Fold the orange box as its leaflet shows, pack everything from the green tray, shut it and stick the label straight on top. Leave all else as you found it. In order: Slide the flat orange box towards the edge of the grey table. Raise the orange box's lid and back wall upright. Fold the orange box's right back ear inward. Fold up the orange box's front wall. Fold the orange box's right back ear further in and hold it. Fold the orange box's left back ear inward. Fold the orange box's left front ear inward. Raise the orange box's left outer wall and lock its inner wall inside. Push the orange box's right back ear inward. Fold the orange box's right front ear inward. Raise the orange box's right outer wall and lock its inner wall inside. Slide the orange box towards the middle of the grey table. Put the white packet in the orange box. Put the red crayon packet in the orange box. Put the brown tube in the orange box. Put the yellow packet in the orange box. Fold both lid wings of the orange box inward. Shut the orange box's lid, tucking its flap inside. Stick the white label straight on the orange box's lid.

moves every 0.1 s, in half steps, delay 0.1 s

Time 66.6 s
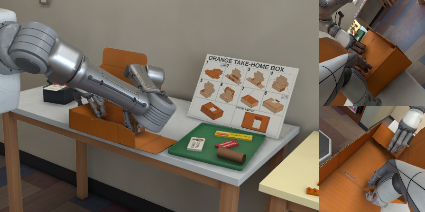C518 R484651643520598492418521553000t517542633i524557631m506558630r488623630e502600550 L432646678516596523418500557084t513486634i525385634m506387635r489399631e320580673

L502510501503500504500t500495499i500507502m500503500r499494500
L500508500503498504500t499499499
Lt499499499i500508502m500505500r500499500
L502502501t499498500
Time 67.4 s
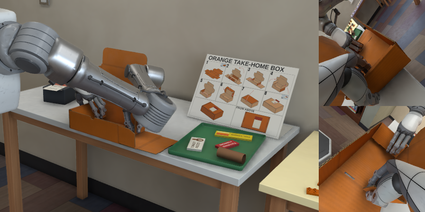C518 R484651643520598492418521553000t517542633i524557631m506558630r488623630e502600550 L433648678513596524418496558067t514475633i525392636m506393635r489396631e322581674

Lt503481500i500503500m501516501r499518501
Lt503484500i501505501m502512503r498517500
Lt501493500m500518497r498518497
Lt502488497m499518497r498518497
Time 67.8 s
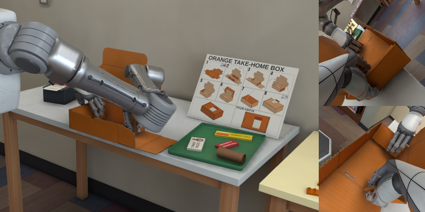C518 R484651643520598492418521553000t517542633i524557631m506558630r488623630e502600550 L433648679513596525418496557045t516462635i526395636m508406638r487415632e322581674

Lt503483495i500501500m499514498r499517495
Lt503485495m500509499r500517494
Lm500507498r502516494
Lm499508497r503516493
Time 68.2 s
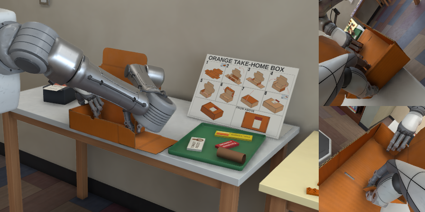C518 R484651643520598492418521553000t517542633i524557631m506558630r488623630e502600550 L432648679513596525418496558033t517459635i526396637m507423635r485429628e322580674

Lt503486495m499508497
hold
hold
L497506501502498501500
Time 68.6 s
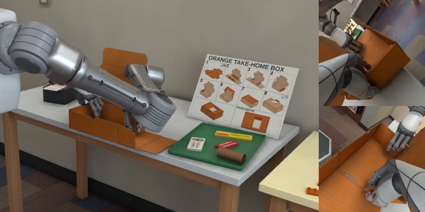C518 R484651643520598492418521553000t517542633i524557631m506558630r488623630e502600550 L433648679513596525419496558033t517461635i526396637m506426633r487432627e323580674

L496510500
L495512502501500498500
L492512503496500494500
L491512504493502487500
